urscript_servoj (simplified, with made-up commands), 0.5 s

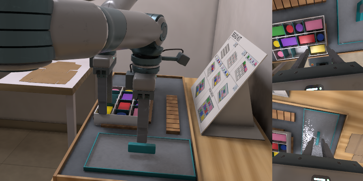R joints 98 33 -100 105 -85 83 -113, 589 -141 863, 0 0 -100, 6 -100 0, 32. L joints 107 20 -111 125 -85 69 -76, 449 43 852, 0 0 -100, 5 -100 0, 79. Torso joints 604. Camera 658 -803 1228, -13 93 -35, 99 15 4
right: servoj([1.7061, 0.5759, -1.7451, 1.8292, -1.4899, 1.4454, -1.9657])
right: rq_move(191)
left: servoj([1.8697, 0.3527, -1.9317, 2.1732, -1.4820, 1.2098, -1.3347])
left: rq_move(98)
set_torso([0.604])

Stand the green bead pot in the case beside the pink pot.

left: servoj([1.8940, 0.3942, -1.9186, 2.1804, -1.4514, 1.2283, -1.3749])
